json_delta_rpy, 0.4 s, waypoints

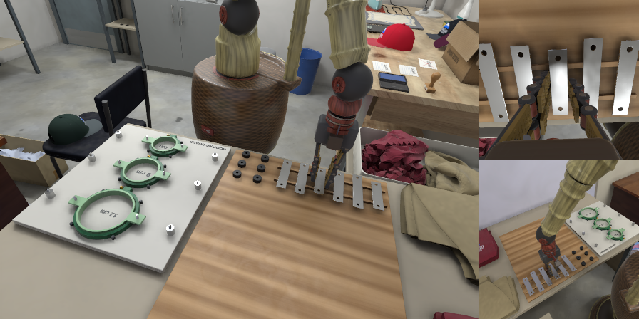R 235 469 41, 0 0 -100, 35 -94 0, 25. Base. Camera 832 615 559, -62 -45 -64, -61 79 4

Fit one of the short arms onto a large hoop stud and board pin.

{"arm": {"position": {"x": 60.8, "y": -36.2, "z": 45.6}, "rotation": {"roll": 0.4, "pitch": -0.1, "yaw": -13.8}, "grip": 0.00}, "base": {"forward": 0.1, "left": 0.0, "turn_left": 0.0}}
